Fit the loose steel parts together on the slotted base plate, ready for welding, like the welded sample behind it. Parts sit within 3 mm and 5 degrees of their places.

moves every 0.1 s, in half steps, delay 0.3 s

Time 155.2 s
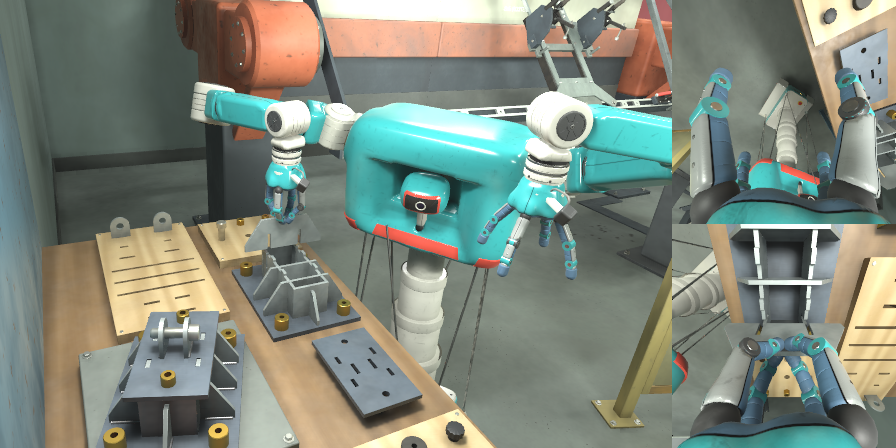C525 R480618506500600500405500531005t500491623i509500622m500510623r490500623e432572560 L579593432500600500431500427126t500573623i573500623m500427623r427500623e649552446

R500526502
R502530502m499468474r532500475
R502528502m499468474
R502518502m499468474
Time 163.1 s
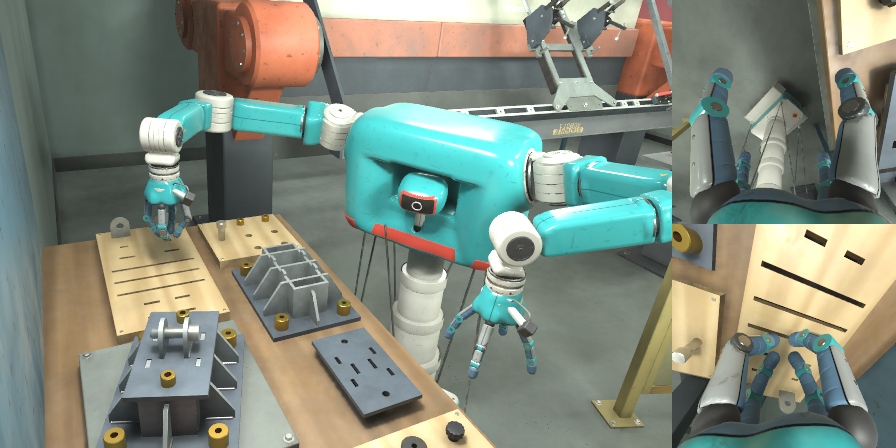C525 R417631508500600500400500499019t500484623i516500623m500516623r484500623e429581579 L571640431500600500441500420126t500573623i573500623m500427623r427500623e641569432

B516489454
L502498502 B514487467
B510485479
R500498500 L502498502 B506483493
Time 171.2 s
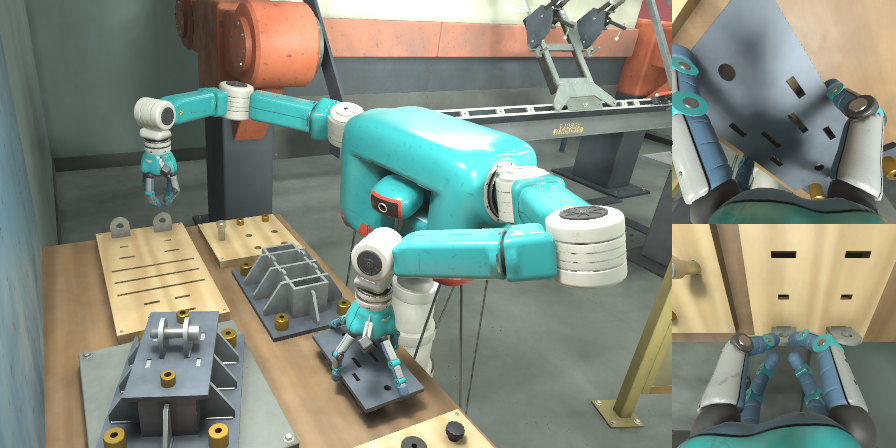C525 R402631547500600500405500532019t500484623i516500623m500516623r484500623e437581612 L521647431499600501418500443102t500560623i596500608m500444623r401500605e586573403

L454464585e420484524
L453476589i498500502r497500498e415488531
L453480589i499500501e415488537
L455480589r496500497e416492543
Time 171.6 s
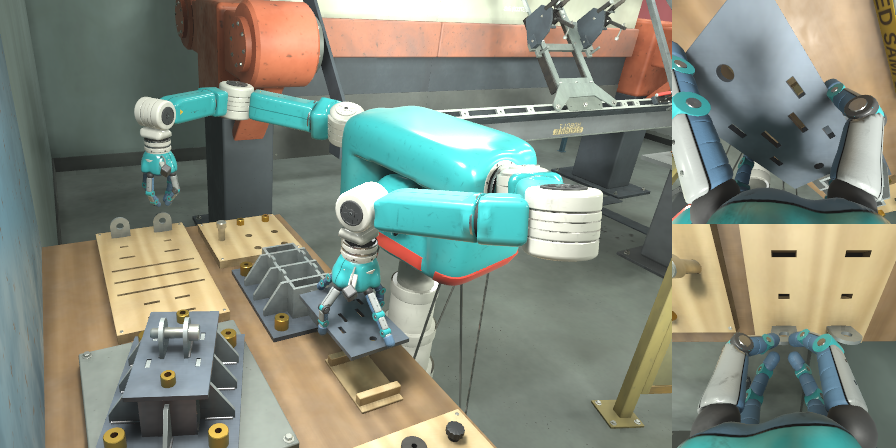C525 R402631547500600500405500532019t500484623i516500623m500516623r484500623e437581612 L513634444500600501418500442102t500560623i601500604m500444623r404500608e577567406

L455480589i498500501r499500499e420492546
L453482589e421492554
L453482589i498500501r499500499e426492560
L455482591e430496563
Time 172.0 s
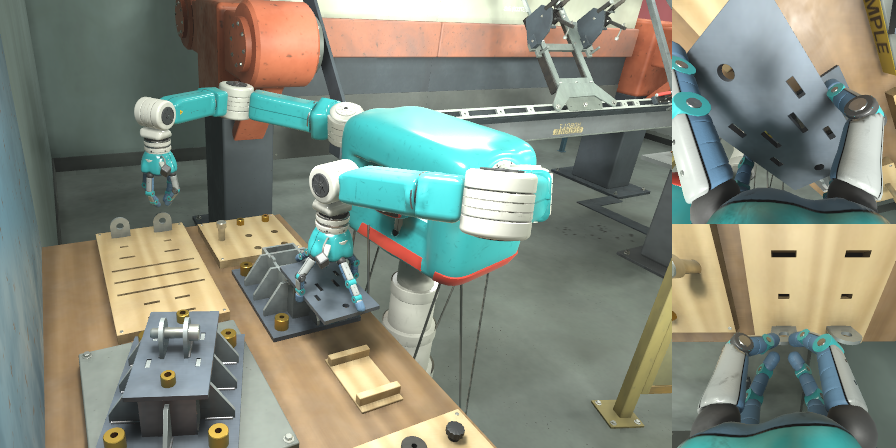C525 R402631547500600500405500532019t500484623i516500623m500516623r484500623e437581612 L504632461500600501418500442102t500560623i600500605m500444623r400500605e558565414

L456486587e436500565
L465496570e451500555
L477504549e466506540
L488506523e484508518
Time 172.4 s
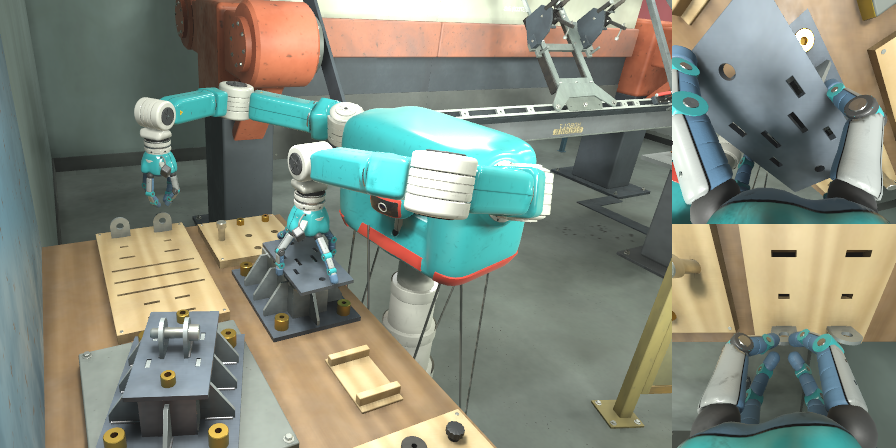C525 R402631547500600500405500532019t500484623i516500623m500516623r484500623e437581612 L492630483500600501418501442102t500560623i595500608m500444623r399500604e541564427

L499504506e496506502
L502498500e502500498
L504494502e500500500
Le500500500
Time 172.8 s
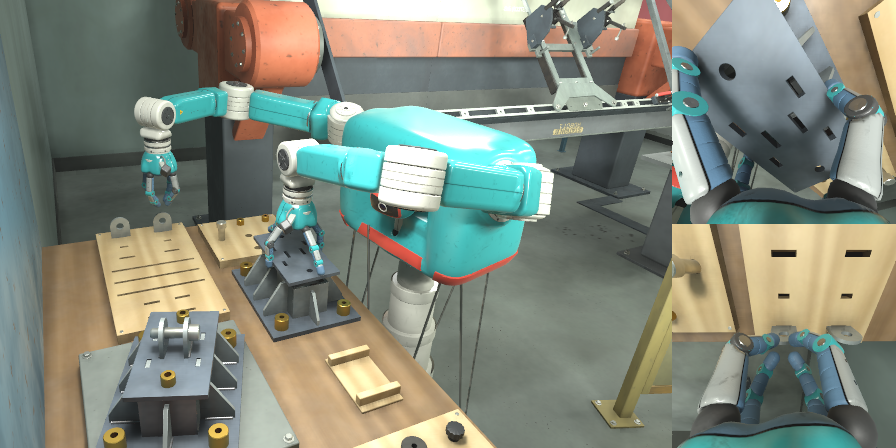C525 R402631547500600500405500532019t500484623i516500623m500516623r484500623e437581612 L487633492500600501418501442102t500560623i595500609m500444623r399500603e532566436

hold
hold
R502496502 L500490502
L501492506496500500500
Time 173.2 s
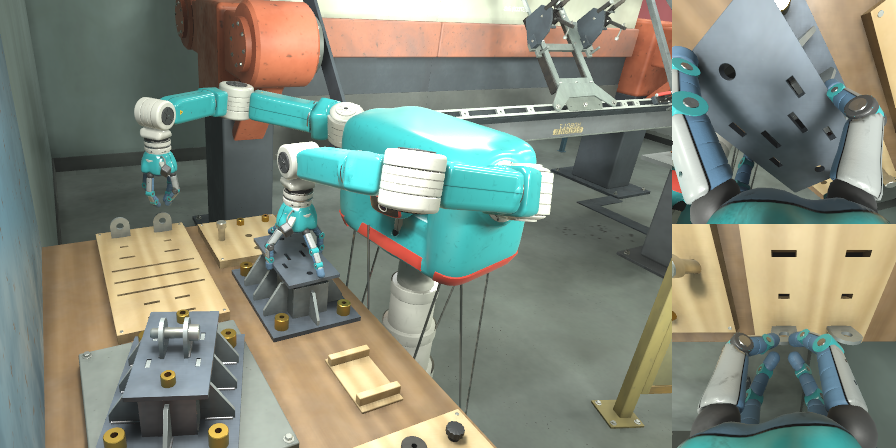C525 R402631547500600500405500532019t500484623i516500623m500516623r484500623e437581612 L487634492500600501418500442102t500560623i595500609m500444623r399500603e532567436

L499496510492502501500
L499496512492504501500i504500497r501500501
L501496510
L502498504
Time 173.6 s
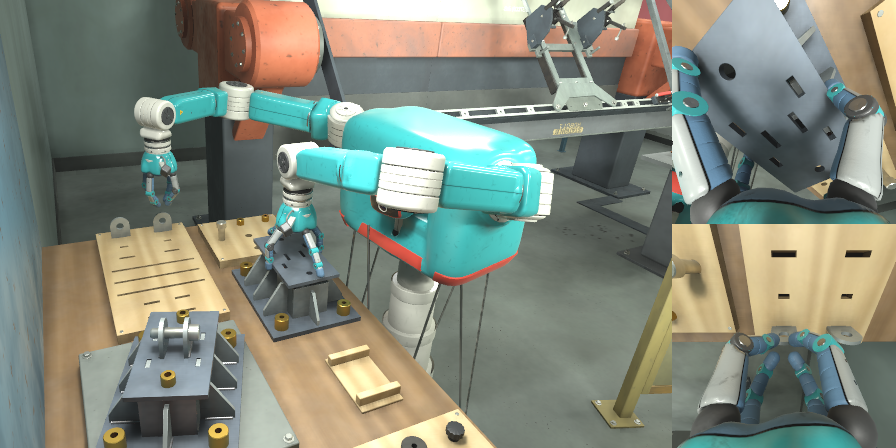C525 R402631547500600500405500532019t500484623i516500623m500516623r484500623e437581612 L487635493500600499418499442102t500560623i595500609m500444623r399500603e532567437

L502500502r502500502
L502500502498500500500r502500502
L502500502i499500501r502500502
L502500502
